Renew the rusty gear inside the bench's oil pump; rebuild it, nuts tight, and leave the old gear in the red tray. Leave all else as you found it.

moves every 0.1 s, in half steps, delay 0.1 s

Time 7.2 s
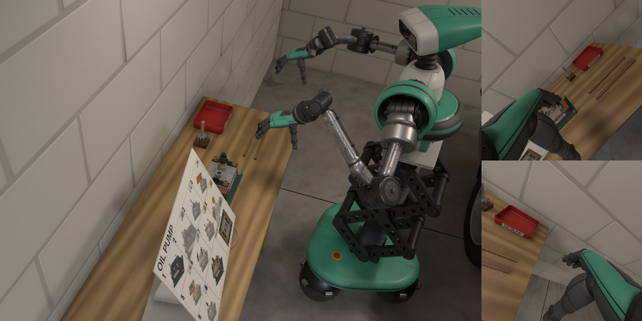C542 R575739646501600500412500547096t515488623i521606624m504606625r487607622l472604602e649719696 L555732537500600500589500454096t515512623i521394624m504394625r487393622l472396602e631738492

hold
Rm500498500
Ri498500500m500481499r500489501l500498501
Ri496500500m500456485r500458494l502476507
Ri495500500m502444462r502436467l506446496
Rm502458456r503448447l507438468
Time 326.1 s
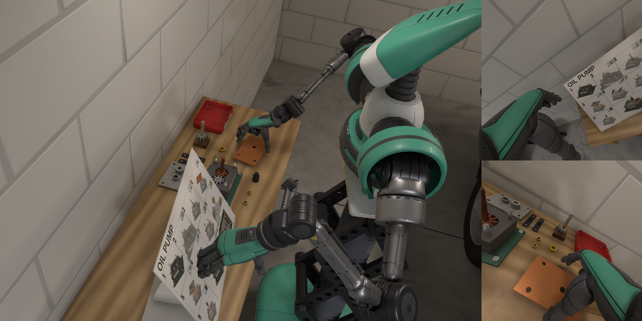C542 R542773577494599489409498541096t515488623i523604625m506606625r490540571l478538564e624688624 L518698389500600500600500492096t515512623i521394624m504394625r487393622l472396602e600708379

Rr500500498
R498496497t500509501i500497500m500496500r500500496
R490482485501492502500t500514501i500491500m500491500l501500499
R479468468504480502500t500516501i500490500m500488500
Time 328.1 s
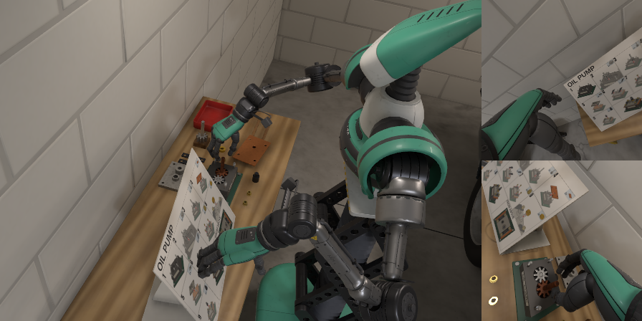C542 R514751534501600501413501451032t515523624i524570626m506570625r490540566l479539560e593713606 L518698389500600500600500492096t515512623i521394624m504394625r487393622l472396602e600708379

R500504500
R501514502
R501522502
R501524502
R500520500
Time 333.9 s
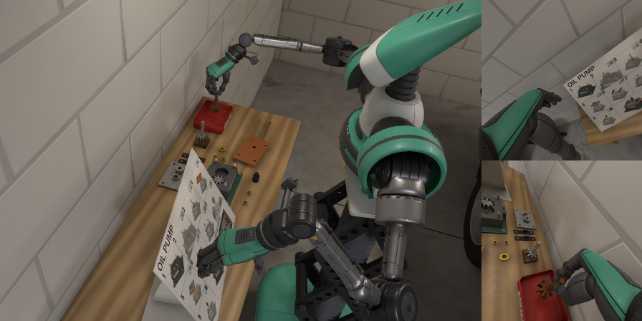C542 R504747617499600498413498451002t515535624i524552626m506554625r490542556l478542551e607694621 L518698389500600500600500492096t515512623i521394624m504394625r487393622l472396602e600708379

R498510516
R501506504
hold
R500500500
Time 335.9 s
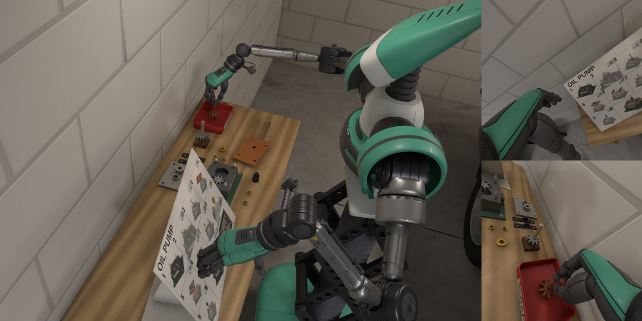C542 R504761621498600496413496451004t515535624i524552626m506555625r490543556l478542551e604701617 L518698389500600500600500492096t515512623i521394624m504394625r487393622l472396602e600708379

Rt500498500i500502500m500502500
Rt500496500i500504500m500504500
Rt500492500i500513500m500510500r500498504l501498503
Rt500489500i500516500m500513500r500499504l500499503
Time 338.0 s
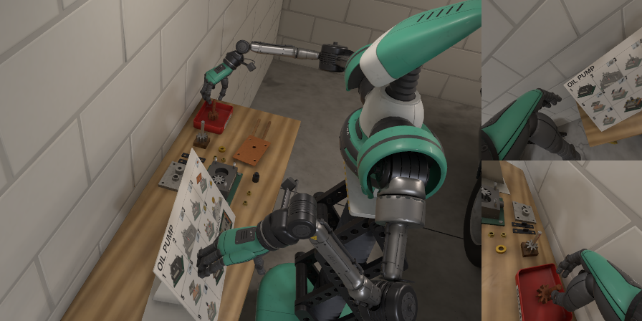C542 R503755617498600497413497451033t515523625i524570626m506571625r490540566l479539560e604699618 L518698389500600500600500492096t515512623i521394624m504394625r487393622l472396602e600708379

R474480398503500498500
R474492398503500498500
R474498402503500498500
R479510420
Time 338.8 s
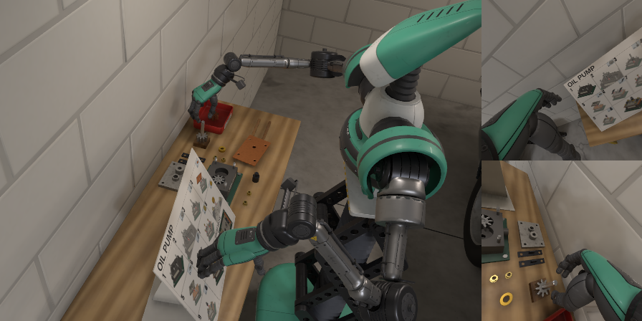C542 R494753585501600501413501451033t515523625i524570626m506571625r490540566l479539560e596704613 L518698389500600500600500492096t515512623i521394624m504394625r487393622l472396602e600708379

R501504502
hold
hold
R500510500
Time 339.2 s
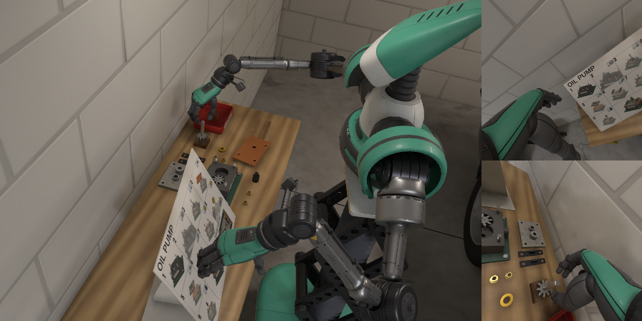C542 R494755585501600501413501451033t515523625i524570626m506571625r490540566l479539560e596705613 L518698389500600500600500492096t515512623i521394624m504394625r487393622l472396602e600708379

R500520500
R500524500
R500518500
R500514500
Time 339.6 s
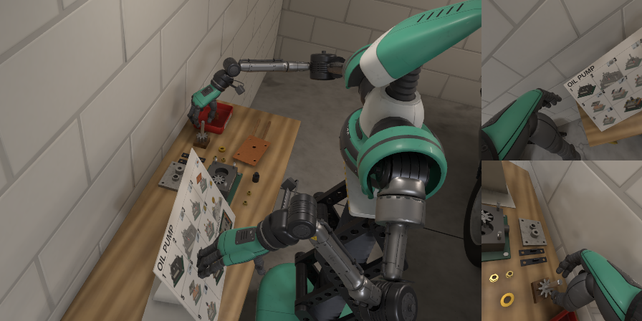C542 R494758585501600501413501451033t515523625i524570626m506571625r490540566l479539560e596706612 L518698389500600500600500492096t515512623i521394624m504394625r487393622l472396602e600708379

R500510500
R500506500
hold
hold
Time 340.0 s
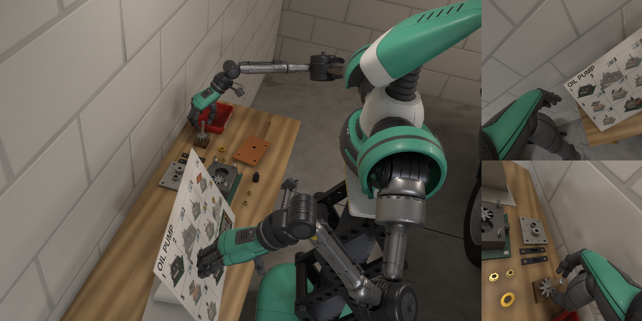C542 R494760585501600501413501451033t515523625i524570626m506571625r490540566l479539560e596706612 L518698389500600500600500492096t515512623i521394624m504394625r487393622l472396602e600708379

Rt500506500i500494500m500495500
hold
Rt500506500i500493500m500495500
Rt500505500i500493500m500495500
Rt500505500i500493500m500495500
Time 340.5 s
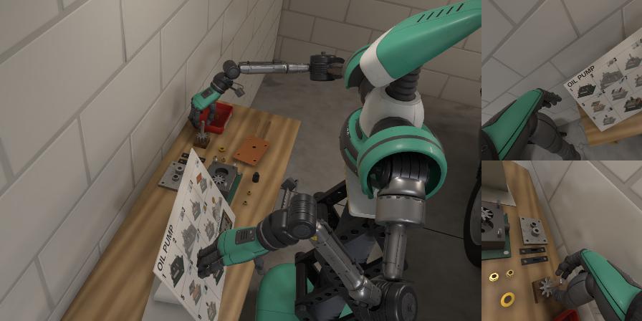C542 R494760585501600501413501451022t515528625i524564626m506566626r490540566l479539560e596706612 L518698389500600500600500492096t515512623i521394624m504394625r487393622l472396602e600708379

Rt500505500i500493500m500495500
Rt500505500i500493500m500494500
Rt500505500i500493500m500495500
Rt500505500i499494500m500494500
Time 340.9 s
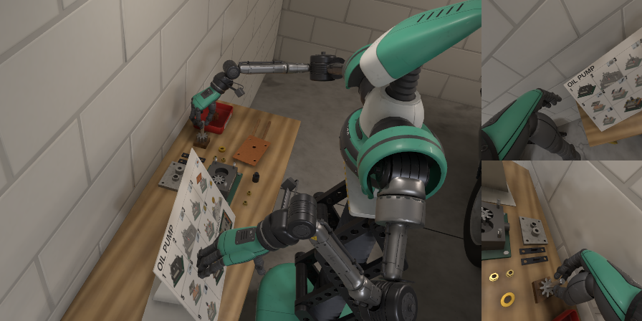C542 R494760585501600501413501451009t515534625i524556626m506560626r490540566l479539560e596706612 L518698389500600500600500492096t515512623i521394624m504394625r487393622l472396602e600708379

Rt500500499i499496499m500494500
Rt500502499i499496498m500499499
Rt501508497i499495498m500498498r500500499
Rt502515496i499496499m500498498r500500497l501500498
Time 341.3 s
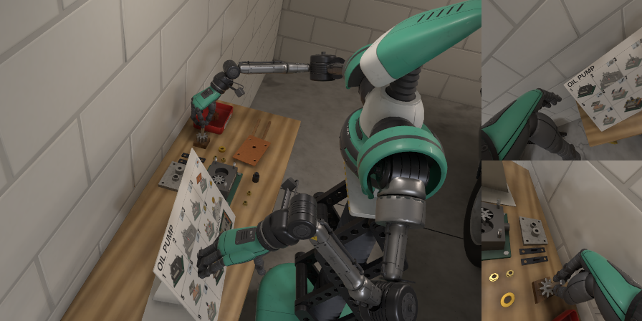C542 R494760584501600501413501451004t514533625i524550626m506554626r490540566l479539560e596706612 L518698389500600500600500492096t515512623i521394624m504394625r487393622l472396602e600708379

Rt502512497i500499500l501500497
R501496502i501501500m500496498r500500497
R501492502t501508498r500500497l500500497
R500484500m500494498r500500497
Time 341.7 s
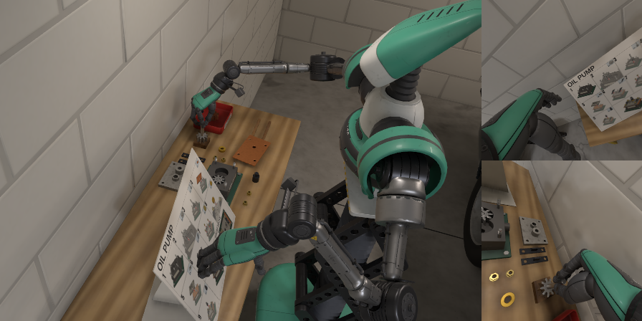C542 R494760585501600501413501451001t515537624i524549625m506557626r490540563l479539557e596706612 L518698389500600500600500492096t515512623i521394624m504394625r487393622l472396602e600708379

R499476498t501509497m500494497r500500497l500500498
R500476500t501510497m500493497r500500497l501501498e499486506
R502480499t501511497l501501498
R500486500r500501498
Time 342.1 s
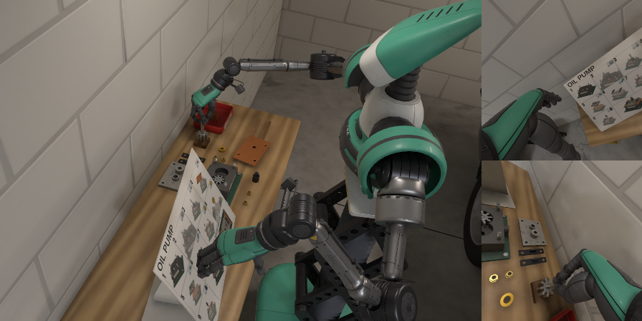C542 R494757585501600501413501451000t515537624i524547624m506557626r490540560l479539554e596705613 L518698389500600500600500492096t515512623i521394624m504394625r487393622l472396602e600708379

Rr500501498l500501498
hold
Ri500502501r500501498
hold
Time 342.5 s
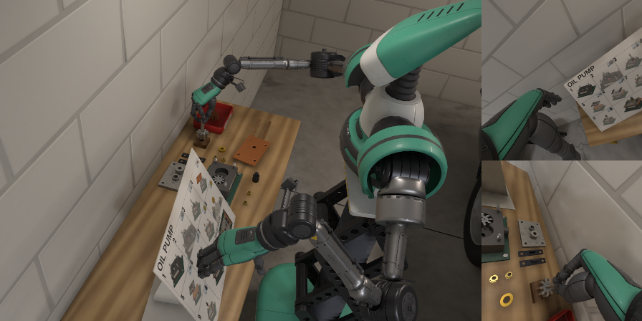C542 R494755585501600501413501451000t515537625i524547625m507557626r490541557l479541552e596704613 L518698389500600500600500492096t515512623i521394624m504394625r487393622l472396602e600708380

R502492496m499493496r499501499l500501499
R505482490
R510472475
R518470457503500501500
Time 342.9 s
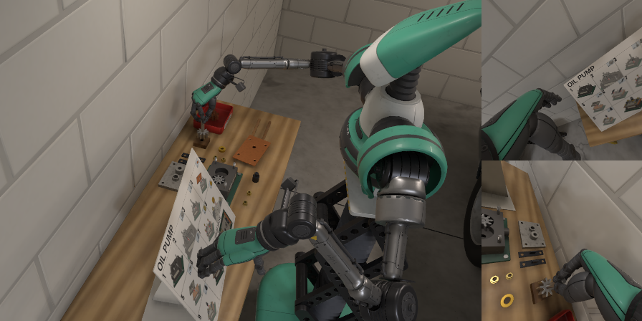C542 R495754584501600501413501451000t516538624i524549625m506557626r490542556l478541551e596704613 L518698389500600500600500492096t515512623i521394624m504394625r487393622l472396602e600708379

R526468438
R531464423503500501500t499509497i500498499m500492496r500501500
R534458413501500502500
R536456409501500502500
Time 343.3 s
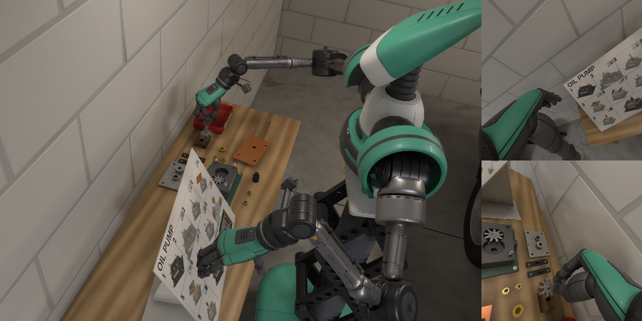C542 R499747572500600502413501451000t516538624i524549625m506557626r490542556l478542551e597702614 L518698389500600500600500492096t515512623i521394624m504394625r487393622l472396602e600708380

R536456409501500502500i500502501
R535456411503500501500
R536468409503500501500
R535488408
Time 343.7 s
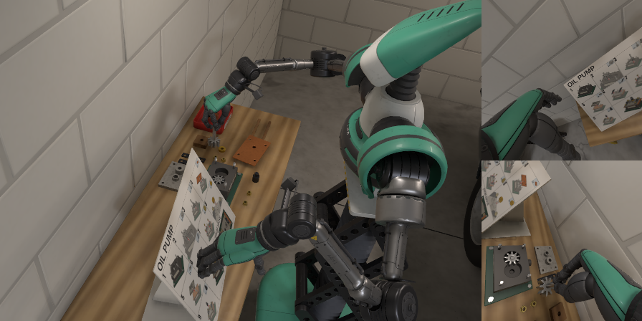C542 R506739554499600504413501451000t515538624i524547625m506558626r490543556l478542551e595703613 L518698389500600500600500492096t515512623i521394624m504394625r487393622l472396602e600708379

R534516416501500502500
R527538432
R520550454501498502500
R510548475
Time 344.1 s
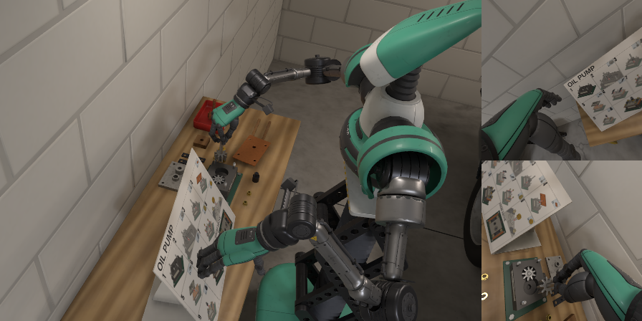C542 R512741537497600505413500452000t515539624i524548625m506558626r490543556l478542551e591709608 L518698389500600500600500492096t515512623i521394624m504394625r487393622l472396602e600708379

R503536491t498508497i500501500m500491496
R502524499
R502512499500500500500
hold
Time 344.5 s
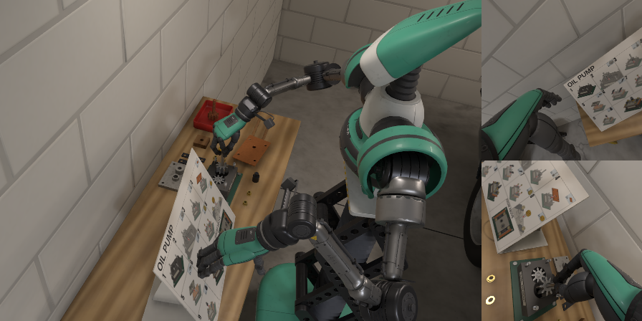C542 R514749534497600505413500451000t515538624i523547625m506558626r490543556l478542551e592712606 L518698389500600500600500492096t515512623i521394624m504394625r487393622l472396602e600708380

hold
hold
R503502501502504503500
R503504501504506507500
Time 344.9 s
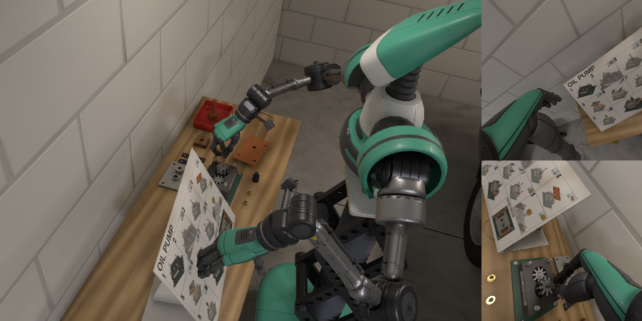C542 R514750534497600506413500451000t514538624i523546624m506558626r490543556l478542551e592712606 L518698389500600500600500492096t515512623i521394624m504394625r487393622l472396602e600708379

R503504501
R502502499502502503500
R500504500
R500506500
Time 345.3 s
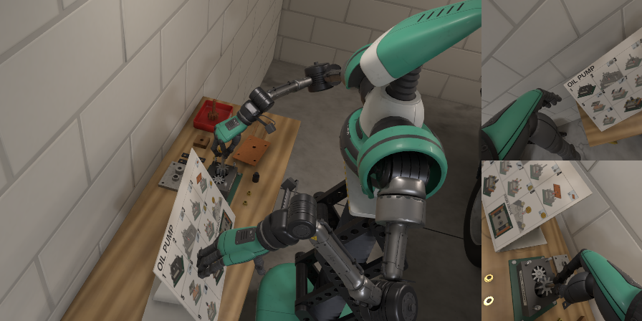C542 R514751534494600508412498453000t514538624i523546624m506558626r490543556l478542551e593713606 L518698389500600500600500492096t515512623i521394624m504394625r487393622l472396602e600708380

R500510500
R500512500
R500512500
R502510499
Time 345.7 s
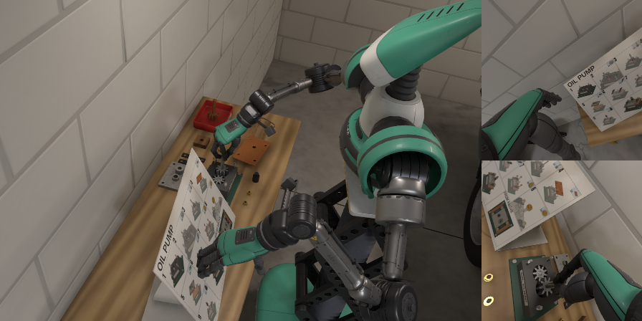C542 R514753534494599508412498453000t514538624i523546624m506558626r490543556l478542551e593714606 L518698389500600500600500492096t515512623i521394624m504394625r487393622l472396602e600708380

hold
hold
R500498500
hold
